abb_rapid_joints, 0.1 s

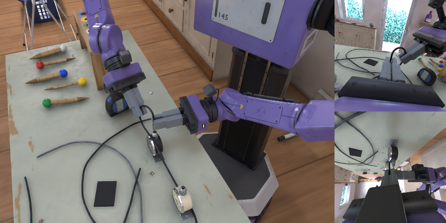R joints 111 57 51 120 115 26 -56, 462 -81 128, 19 72 -67, -98 16 -10, 4. L joints 82 30 53 124 -65 87 94, 455 -25 122, 84 -54 -3, -54 -84 0, 7. Torso joints 723. Base. Camera 834 335 681, -54 -46 -71, -65 76 0
T_ROB_R: MoveAbsJ [111.1,57.3,50.5,120.2,115.5,25.7,-56.1], vmax, fine, tool0;
T_ROB_R: g_MoveTo 4.0;
T_ROB_L: MoveAbsJ [81.7,30.2,52.5,123.7,-65.2,86.8,94.2], vmax, fine, tool0;
T_ROB_L: g_MoveTo 6.6;
Set_torso [722.9];
Set_base [0.0,0.0,0.0];

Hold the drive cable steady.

T_ROB_R: MoveAbsJ [110.8,57.3,50.5,120.1,115.5,25.5,-56.2], vmax, fine, tool0;
T_ROB_R: g_MoveTo 0.3;
T_ROB_L: MoveAbsJ [81.2,30.1,52.2,123.0,-66.0,86.8,94.7], vmax, fine, tool0;
T_ROB_L: g_MoveTo 0.0;
Set_base [0.1,0.0,0.0];
